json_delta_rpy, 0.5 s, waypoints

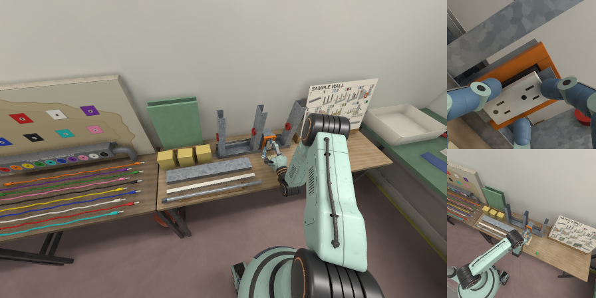R 555 -182 90, 100 -2 3, -3 -87 50, 43, tips 0 -30 147, 25 15 146, -26 15 147. Base. Head -12 50. Camera 45 194 759, 63 -13 -77, -21 -98 0

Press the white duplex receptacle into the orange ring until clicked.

{"arm": {"position": {"x": -4.8, "y": -0.1, "z": -3.9}, "rotation": {"roll": -0.2, "pitch": 1.4, "yaw": -0.1}, "grip": 0.28, "thumb": {"thumb_x": 0.0, "thumb_y": 4.2, "thumb_z": 0.0}, "index": {"index_x": -1.6, "index_y": -1.2, "index_z": 0.0}, "middle": {"middle_x": 3.3, "middle_y": -2.0, "middle_z": 0.0}}}
